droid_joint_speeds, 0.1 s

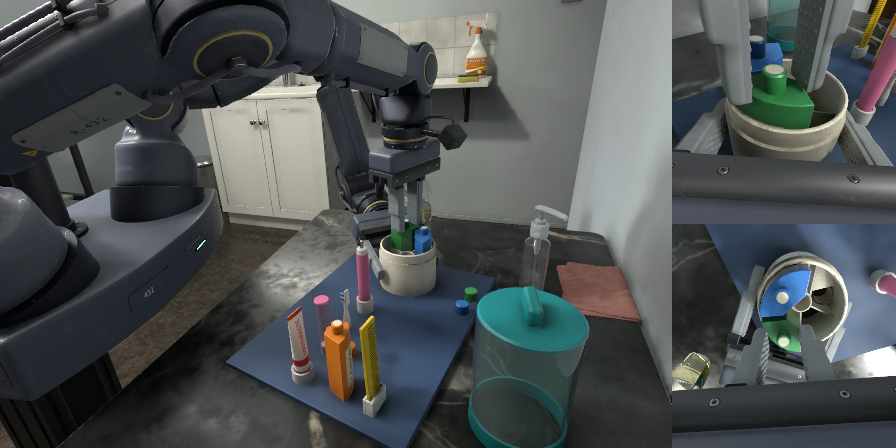R joints -15 75 43 64 119 -76 103, 509 122 106, 0 1 -100, -63 -78 -1, 28. L joints 29 64 9 101 83 49 8, 513 93 42, 42 -87 -26, -90 -44 0, 89. Torso joints 417. Base. Camera 526 -466 365, -20 89 -41, 98 18 -8

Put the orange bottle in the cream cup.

[-0.04, -0.31, 0.13, 0.00, 0.17, -0.30, -0.05, 0.75, 0.00, 0.00, 0.00, 0.00, 0.00, 0.00, 0.00, 0.26, 0.000, 0.000, 0.000, 0.00]
